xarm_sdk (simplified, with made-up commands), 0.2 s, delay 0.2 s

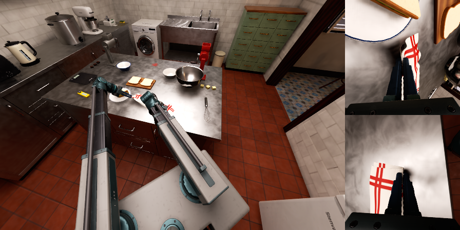R 525 -264 34, 1 -46 -89, -45 79 -41, 3. L 822 -85 58, 6 -62 -78, 41 -70 58, 3. Camera 28 -38 701, 54 -31 -78, -49 -87 0
right.set_servo_cartesian([525.1, -263.9, 33.5, -155.1, -11.5, -155.7])
right.set_gripper_position(29)
left.set_servo_cartesian([821.7, -85.5, 58.0, 143.4, 12.1, 21.5])
left.set_gripper_position(28)

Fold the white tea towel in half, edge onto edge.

right.set_servo_cartesian([529.0, -267.4, 42.7, -148.6, -6.5, -159.5])
right.set_gripper_position(0)
left.set_servo_cartesian([826.2, -99.5, 107.6, 125.7, 7.6, 16.6])
left.set_gripper_position(0)
